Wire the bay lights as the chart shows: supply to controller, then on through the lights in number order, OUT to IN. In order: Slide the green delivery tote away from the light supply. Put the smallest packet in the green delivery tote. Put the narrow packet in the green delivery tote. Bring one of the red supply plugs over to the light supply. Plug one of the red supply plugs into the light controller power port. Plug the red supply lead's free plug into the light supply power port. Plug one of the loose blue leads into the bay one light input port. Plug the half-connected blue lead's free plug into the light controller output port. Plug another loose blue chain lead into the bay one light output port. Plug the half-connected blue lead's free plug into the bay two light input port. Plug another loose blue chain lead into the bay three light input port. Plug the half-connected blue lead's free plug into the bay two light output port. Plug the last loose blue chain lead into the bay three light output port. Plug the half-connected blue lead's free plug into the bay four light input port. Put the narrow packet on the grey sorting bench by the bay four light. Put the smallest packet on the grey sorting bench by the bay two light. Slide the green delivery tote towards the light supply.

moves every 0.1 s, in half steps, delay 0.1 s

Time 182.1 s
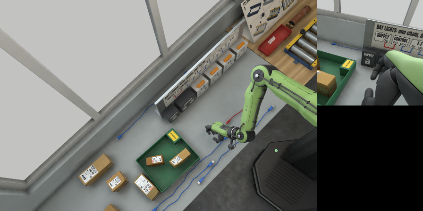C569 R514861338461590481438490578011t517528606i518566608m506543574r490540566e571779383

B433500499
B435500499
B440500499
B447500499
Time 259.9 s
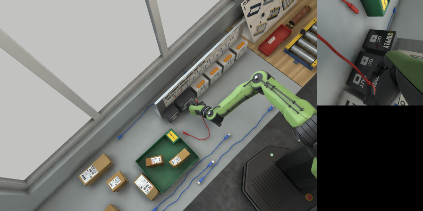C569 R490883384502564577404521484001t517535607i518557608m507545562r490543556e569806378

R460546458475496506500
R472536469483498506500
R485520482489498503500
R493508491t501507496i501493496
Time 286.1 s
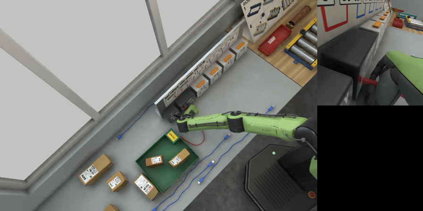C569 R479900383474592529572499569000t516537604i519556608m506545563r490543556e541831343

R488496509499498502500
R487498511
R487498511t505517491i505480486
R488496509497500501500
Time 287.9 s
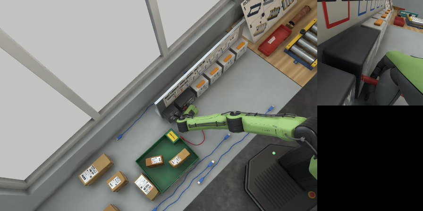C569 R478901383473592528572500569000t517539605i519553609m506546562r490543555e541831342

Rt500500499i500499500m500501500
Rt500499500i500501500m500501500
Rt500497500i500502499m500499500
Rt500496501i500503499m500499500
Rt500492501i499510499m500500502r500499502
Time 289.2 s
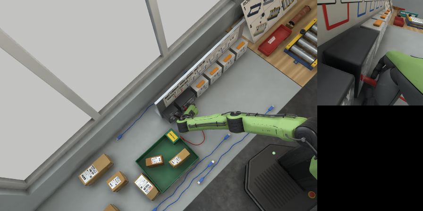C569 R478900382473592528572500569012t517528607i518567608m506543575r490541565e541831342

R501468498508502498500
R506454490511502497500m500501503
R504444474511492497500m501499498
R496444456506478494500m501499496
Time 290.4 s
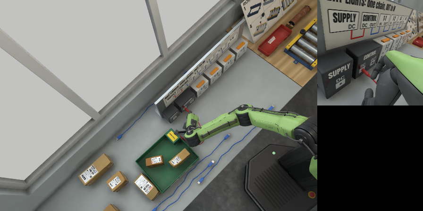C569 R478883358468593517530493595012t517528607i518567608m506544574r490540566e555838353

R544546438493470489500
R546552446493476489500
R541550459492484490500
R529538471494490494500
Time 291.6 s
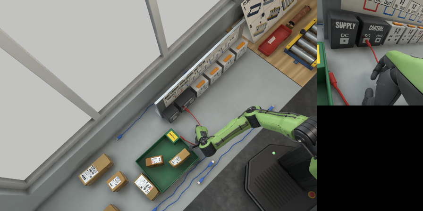C569 R490897343476597502501498600007t517531607i518563608m506544574r490540566e566845353

R500510500502472497500i501495500
R500514500502476497500i500495500
R501520498499484497500t500502500i500495500
R504530498497494498500t500503500i501495500
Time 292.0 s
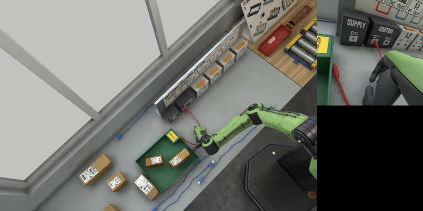C569 R490900343478598499485498599002t518533607i518558608m506544574r490540566e568845356

R508538498497502498500t500503500i501495500
R524528498t500503500i501495500
R539512498500502500500t500503500
R550502497t500503500
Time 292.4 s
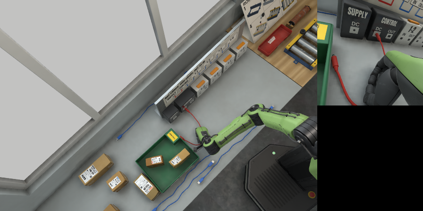C569 R495905342479598497485500599000t518538607i520552608m506544574r490540566e572846356

R550500497t500504500
R549502496t499504500i500496499
R549502496t499505499
R548502501t500505499
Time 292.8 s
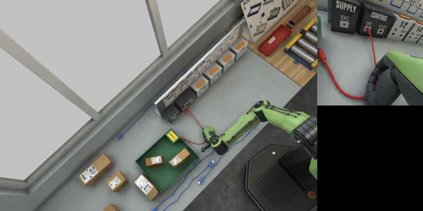C569 R505905342479598497485500599000t517541607i519552609m506544574r490540566e578846361

R551502505
R551502507t500505499
R550500509t501502498i501496497
R546492509503498499500t501506495i502491494m500500498r500500498
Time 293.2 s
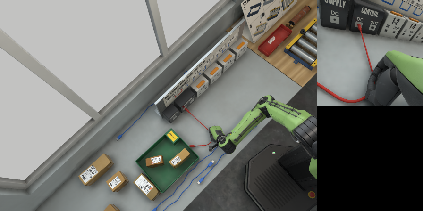C569 R514905344479598497485500599000t517543607i519553610m506544574r490540566e584844366

R538480506504496500500t502511493i503486491m500500497r500500497
R520466505505492503500t502513492i502486491m500500497r500500497
R506458501507490504500m500500497r500500497
R498458499507490504500i503487491m500500497r500500497
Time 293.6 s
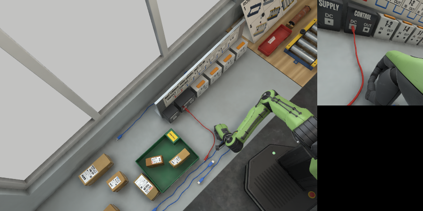C569 R519899345478597499480496598000t517543606i519552608m506544571r490540562e586839372

R498464499505492503500m500500497r500500497
R500478500t502511494i502490493m500500497r500501497
Rm500500497
Rm500500497r500501498
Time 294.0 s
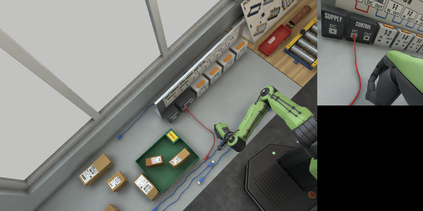C569 R519894345476597501477494597000t517543606i519552608m506544567r490541558e585837374

Rr500501499
Rm500501498r500501499
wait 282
R492488490501492503500t502510494m500500501
R483476481499484506500t502506496i502494495m500500502r500499502
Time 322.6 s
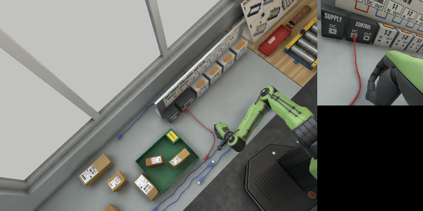C569 R519893344476597500475494597000t517543606i519552608m507545564r490542557e584837375

R475462469498476508500t501495499i500505498m500499505r500499505
R472458460497470510500t500487500i498512499m500498508r500498507
R471462455494466510500t500486502i497513500m500499508r500499507
R475474457492466509500
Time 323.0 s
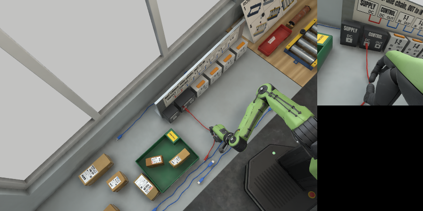C569 R513885336471595492457494590006t517532606i518562607m507543572r490540564e581832377

R479490457491466507500t500496500
R482498456490466506500
R485504454490466506500
R487506455490466506500
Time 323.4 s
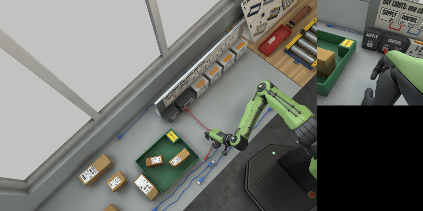C569 R509884327471593478436498577011t517528606i518566608m507544574r490540566e580829379

R491506460490470506500
R494504466491474504500
R497502475493480503500
R497502482496486502500
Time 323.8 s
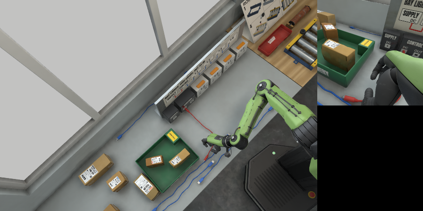C569 R507885320473591467423500564012t517528606i518566608m507544574r490540566e580828380

R499500490
R500500496499498502500
hold
hold
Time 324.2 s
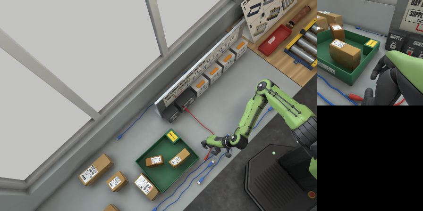C569 R507885318474590466421500561012t517528606i518566608m507544574r490540566e580828380

R500502500e496502502
R500510500e496512502
R500526500e499528502
R500542500e503542499
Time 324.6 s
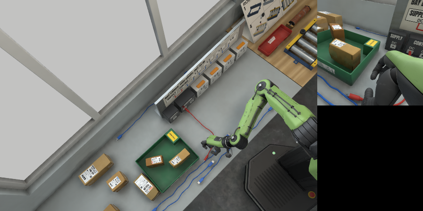C569 R507887318474590466421500561012t517528606i518566608m507544574r490540566e580831381

R501552498e504552498
R501552498e504552498
R501544498e499544502
R500530500e498530503
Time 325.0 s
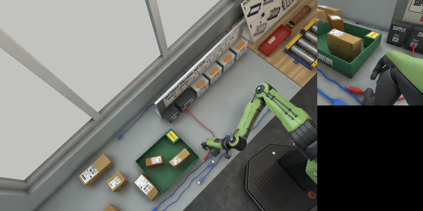C569 R507898318474590466421500561012t517528606i518566608m507544574r490540566e580841380

hold
hold
hold
hold
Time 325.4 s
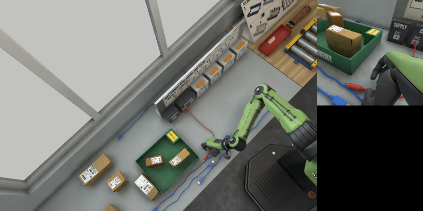C569 R507899318474590466421500561012t517528606i518566608m507544574r490540566e580843381

R500500500500496500500
R500500500502490501500
R500498500504486500500
R500498500506486501500
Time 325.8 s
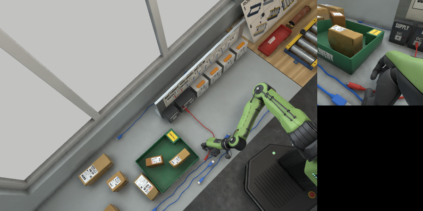C569 R507899318475591466418499557012t517528606i518566608m507544574r490540566e579840382

R501498498504488500500
R500500500503492499500
hold
R500500500500498500500
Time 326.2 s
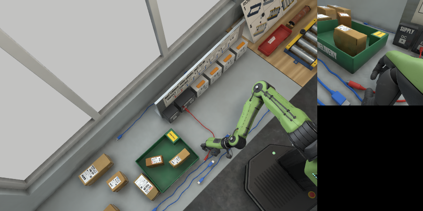C569 R507899318477591466414497552012t517528606i518566608m507544574r490540566e578838383

hold
hold
R492510486495496501500
R484520472490492501500
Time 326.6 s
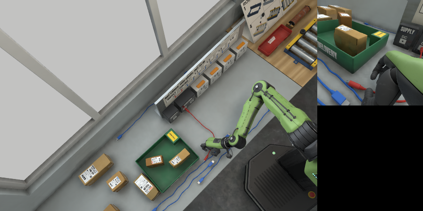C569 R506899317477591465414497550012t517528606i518566608m507544574r490540566e578839383

R482524471489492503500
R484522476492494502500
R489520484
R493518489
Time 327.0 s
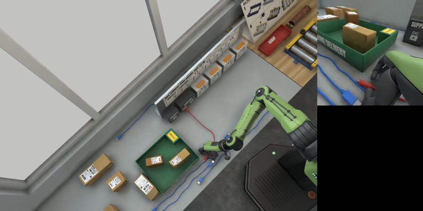C569 R503904312478588459412499547012t517528606i518566608m507544574r490540566e582848377

R497510493498500499500
hold
Rt500498503
hold
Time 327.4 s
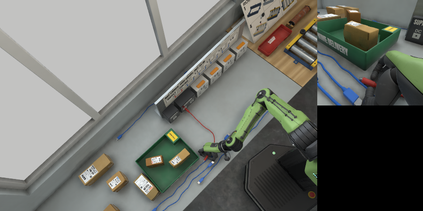C569 R504905311478588458411500546010t517530604i518566608m507544574r490540566e583849377

Rt500501503i500496500
Rt500502502i500495500
Rt500502502i500495500
Rt500500502i500495500
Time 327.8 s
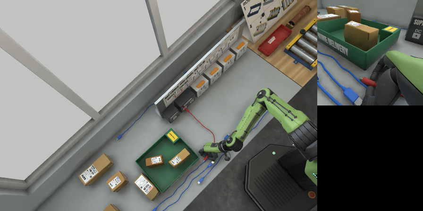C569 R504905311478588458411500546005t517532604i518562608m507544574r490540566e583849377

Rt500497502i501495500
Ri501495500
Ri501495500
Rt500501501i500498499r500500499
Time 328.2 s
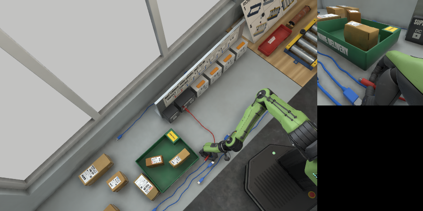C569 R503905311478588458411500546004t518531604i519556608m507544574r490540566e583849376

Rt500506500i500496497m500500497r500500497
Rt500509498i501493495
Rt501508498i502492495m500500497r500500497
Rt501508498m500500497r500500497
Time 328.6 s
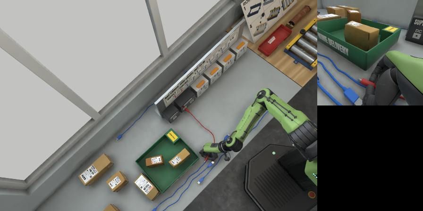C569 R503905311478588458411500546000t518535604i519556607m507544571r490541563e583849376

R496502502i502491495m500500497
R496492502m500500497r500500497
R497482505499502502500i501490495m500500497
R497472510t501508496m500500497r500501497
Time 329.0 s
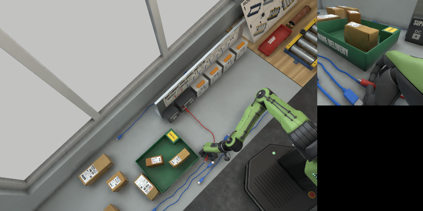C569 R503903311477588458412499547000t518535606i520556608m507544567r490541559e582847378

R498470515501500503500
R500476516501500503500m500500497r500501498
R500484512
hold
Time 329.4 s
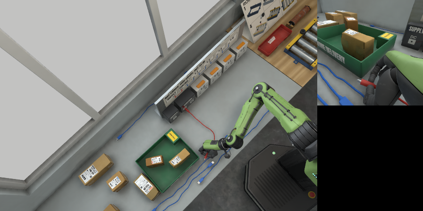C569 R503898314475587458412498547000t518535606i520555608m507544564r490542557e577838383

Rm500501499r500501499
R500498500
hold
R500500500
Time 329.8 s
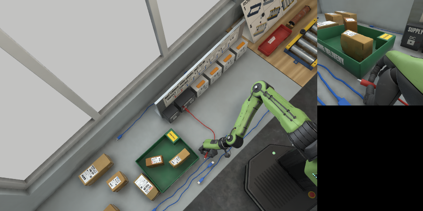C569 R503898315475587458412498547000t518535605i520556608m507545563r490543556e576837383

R499500502
R498490511504506500500
R494478522512514500500
R486464531517524503500
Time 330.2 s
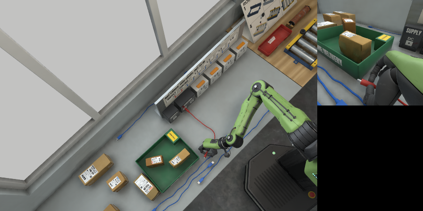C569 R502896317473589462414496551000t518535606i520556608m507545563r490543556e575836383

R476456537518530506500
R463448539516534508500
R454446538514536508500
R448448536511538509500
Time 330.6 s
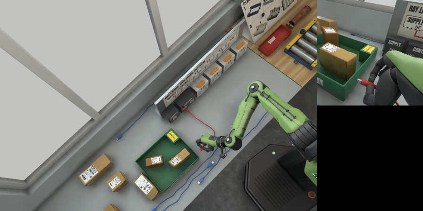C569 R495886325462590480428485568000t518535606i520556608m507545563r490543556e570837381

R445454537507538509500
R446466540504540505500
R448476541502540501500
R449486542499540497500
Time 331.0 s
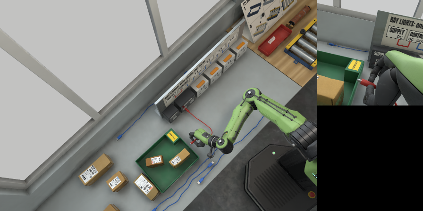C569 R484879334456589495451481585000t518535606i520556608m507545563r490543556e564843373

R452492541498538496500
R455498541497538493500
R459502541496538491500
R465506540496538488500
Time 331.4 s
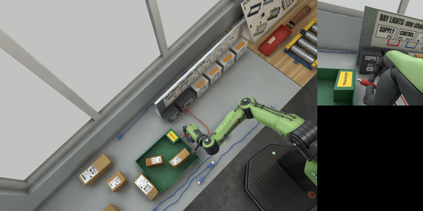C569 R474879342460592504475484596000t518535606i520556608m507545563r490543556e557848362

R469510537495536485500
R471514536494536483500
R477516535494534483500
R481516535491534483500
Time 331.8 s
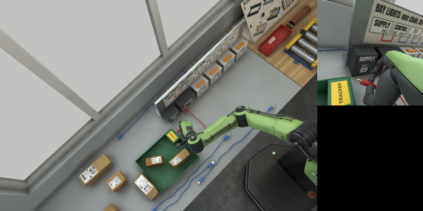C569 R469882350473596509499491600000t518535606i520556608m507545563r490543556e549848352

R487516534491534483500
R489516533491532480500
R494514534491532480500
R500512531489532479500
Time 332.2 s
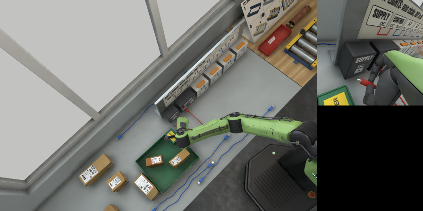C569 R467886356488599507521496598000t518535606i520556608m507545563r490543556e540844344

R506510529488532481500
R513508529488532481500
R520506528488530481500
R526502527488528481500
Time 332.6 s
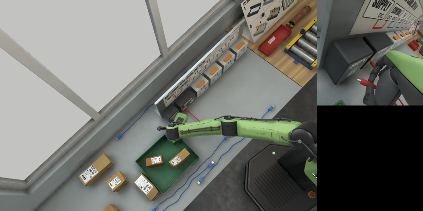C569 R470888362503600498543500590000t518535606i520556608m507545563r490543556e532835338

R529500526490524482500
R525498520492518486500
R520498514495512492500
R510498506498508496500
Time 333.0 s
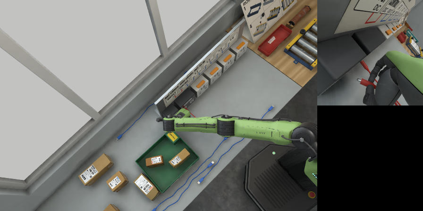C569 R475888366512599491555501584000t518535606i520556608m507545563r490543556e528828337

hold
hold
hold
B504500500
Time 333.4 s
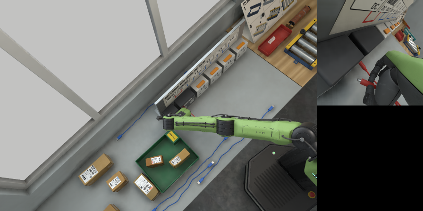C569 R475888366512599490556501583000t518535606i520556608m507545563r490543556e527827337

B515500500
R499500497 B525500499
B526500498
B516500498
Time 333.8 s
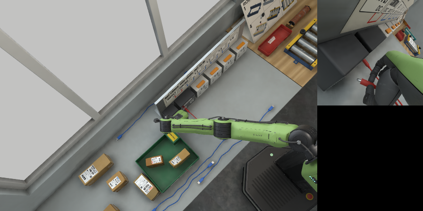C569 R468888361513599491556501583000t518535606i520556608m507545563r490543556e521827332

hold
hold
hold
hold
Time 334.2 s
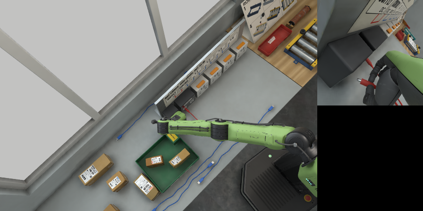C569 R469887362512599490557501582000t518535606i520556608m507545563r490543556e520827332

hold
hold
hold
R502502501505504503500
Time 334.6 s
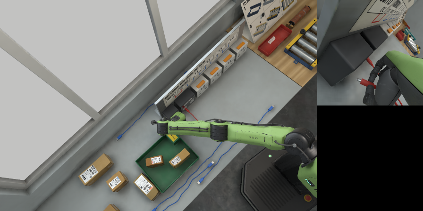C569 R468888361512599490556501583000t518535606i520556608m507545563r490543556e520827331

R500510500512508507500
R499516502516512512500
R502518504520516514500
R503518507522516518500
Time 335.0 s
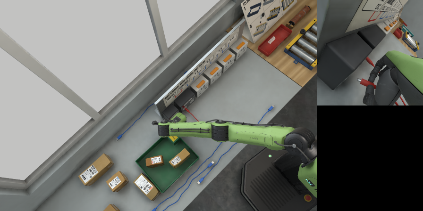C569 R468891361505600500563497578000t518535606i520556608m507545563r490543556e522831332

R504520505523516521500
R502520504521514520500
R501518503518512520500
R501516503515510518500
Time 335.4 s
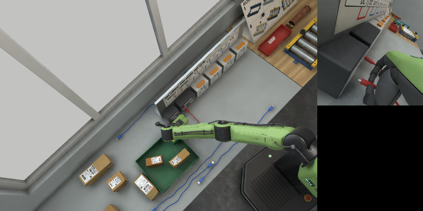C569 R468894363492598516571495570000t518535606i520556608m507545563r490543556e526838333

R501512503511508513500
R499512506506504510500
R496512507503500507500
hold
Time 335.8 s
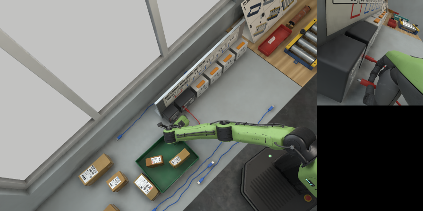C569 R467897364485597521574497568000t518535606i520556608m507545563r490543556e528840334

hold
hold
R499500502498502499500
R495500504496502500500
R495500504
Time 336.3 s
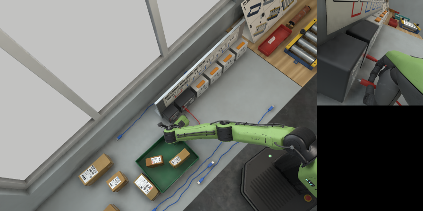C569 R467898365485597521574497567000t518535606i520556608m507545563r490543556e527839333

R495498504
R498498503499500502500
R495500504
R495500504499500502500
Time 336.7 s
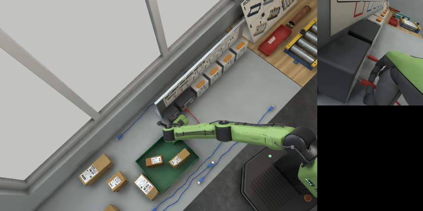C569 R466898366484597519574499567000t518535606i520556608m507545563r490543556e526838333

R495500504499500502500
R495500504499500502500
R494500506
hold
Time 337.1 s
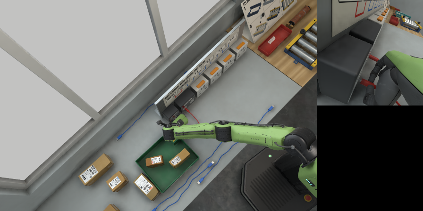C569 R465898366483597519574500567000t517535606i520556608m507545563r490543556e526837333

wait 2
Rt502513493i502485490m500500501
Rt503519489i503481486
Rt503520488i504480485
Ri504479485m500500499
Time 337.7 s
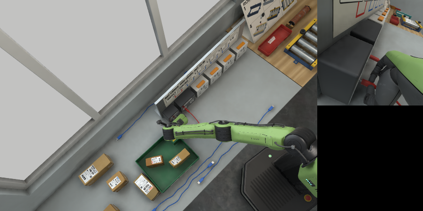C569 R465898366483597518574500567000t516535606i519556608m507545564r490543556e526837333

R495500504499500502500
R494500506
R490500508496500502500
R489500510
